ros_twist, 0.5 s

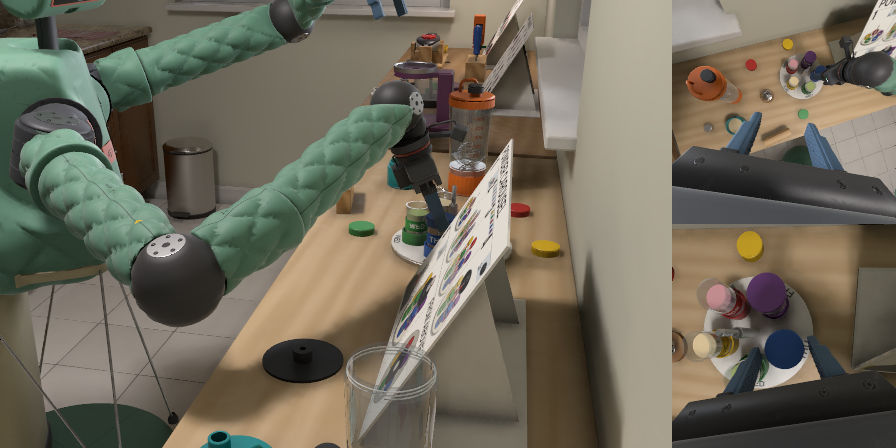R 734 -443 87, 37 -6 -93, -14 -99 0, 64. L 712 -170 405, 25 -33 -91, -80 -61 0, 61. Camera 306 -1674 575, 18 91 -36, 98 -20 0

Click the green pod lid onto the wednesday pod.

right_twist: {linear: {x: -0.082, y: 0.138, z: 0.051}, angular: {x: 0.00, y: -0.01, z: 0.30}}
right_gripper: {position: 0.073}
left_twist: {linear: {x: 0.000, y: 0.001, z: 0.000}, angular: {x: 0.00, y: 0.00, z: 0.00}}
left_gripper: {position: 0.061}
